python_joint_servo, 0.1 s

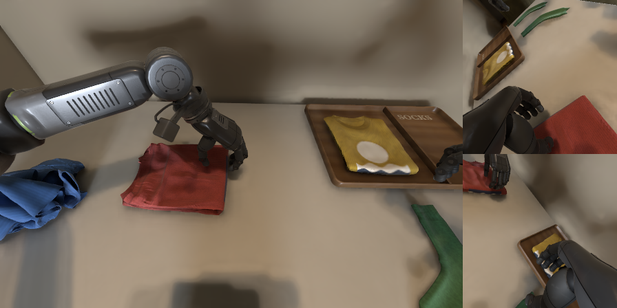R joints 124 104 -79 128 105 -79 3, 359 -356 943, 1 0 -100, 91 42 0, 55, tips 15 12 124, 21 82 125, 4 82 125, -12 82 122, -28 84 109. L joints 106 30 -84 98 104 -71 -25, 483 45 848, 0 13 -99, 3 99 13, 45, tips 15 -17 124, 21 -77 125, 4 -77 125, -13 -78 122, -28 -79 110. Torso joints 139. Base. Head 0 36. Camera 198 26 1211, 65 -2 -76, 0 -100 2
right.servo_j([2.156, 1.811, -1.381, 2.235, 1.834, -1.372, 0.049])
right.gripper.move(0.055)
right.move_thumb(0.015, 0.012, 0.124)
right.move_index(0.021, 0.082, 0.125)
right.move_middle(0.004, 0.082, 0.125)
right.move_ring(-0.012, 0.082, 0.122)
right.move_little(-0.028, 0.084, 0.109)
left.servo_j([1.847, 0.528, -1.462, 1.717, 1.823, -1.245, -0.431])
left.gripper.move(0.045)
left.move_thumb(0.015, -0.017, 0.124)
left.move_index(0.021, -0.077, 0.125)
left.move_middle(0.004, -0.077, 0.125)
left.move_ring(-0.013, -0.078, 0.122)
left.move_little(-0.028, -0.079, 0.110)
torso.move(0.139)
base.move(0.000, 0.000, 0.000)
head.move(-0.002, 0.621)

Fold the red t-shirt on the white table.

right.move_index(0.021, 0.081, 0.125)
right.move_middle(0.004, 0.081, 0.125)
left.servo_j([1.838, 0.529, -1.466, 1.721, 1.813, -1.237, -0.431])
left.gripper.move(0.046)
left.move_thumb(0.015, -0.016, 0.124)
left.move_index(0.021, -0.076, 0.125)
